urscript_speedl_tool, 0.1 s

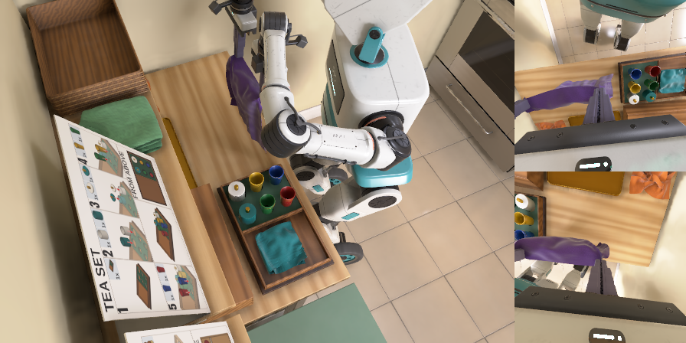R -35 947 971, -5 100 -2, -40 0 91, 2. L 44 949 796, -5 100 -2, 41 0 -91, 2. Base. Camera 1230, 2 87 49, 100 -3 0

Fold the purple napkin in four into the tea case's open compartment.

speedl(in_tool([0.007, 0.041, 0.025, 0.00, 0.00, 0.00]), a=5) # right
rq_move(255) # right
speedl(in_tool([-0.007, -0.031, 0.028, 0.00, 0.00, 0.00]), a=5) # left
rq_move(244) # left
set_base([0.000, 0.000, 0.00])
